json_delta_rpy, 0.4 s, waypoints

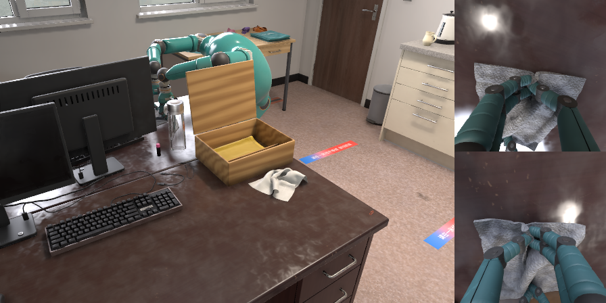R 563 62 17, 0 0 -100, -100 5 0, 0, tips 0 -5 145, 12 6 147, -12 5 146. L 574 204 17, 1 -1 -100, 96 27 1, 0, tips 0 6 145, 12 -5 146, -12 -5 147. Base. Camera 1264 1796 810, -48 -71 -51, -83 56 1

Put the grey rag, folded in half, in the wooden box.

{"right": {"position": {"x": -0.1, "y": -1.6, "z": 5.1}, "rotation": {"roll": 0.0, "pitch": 0.0, "yaw": 0.8}, "thumb": {"thumb_x": 0.0, "thumb_y": 19.0, "thumb_z": -10.5}, "index": {"index_x": 0.0, "index_y": -15.0, "index_z": -7.0}, "middle": {"middle_x": 0.0, "middle_y": -13.8, "middle_z": -6.8}}, "left": {"position": {"x": -0.1, "y": 1.9, "z": 6.1}, "rotation": {"roll": 0.3, "pitch": 0.3, "yaw": -1.4}, "thumb": {"thumb_x": 0.0, "thumb_y": -18.4, "thumb_z": -9.7}, "index": {"index_x": 0.0, "index_y": 13.9, "index_z": -6.8}, "middle": {"middle_x": 0.0, "middle_y": 14.4, "middle_z": -7.0}}}
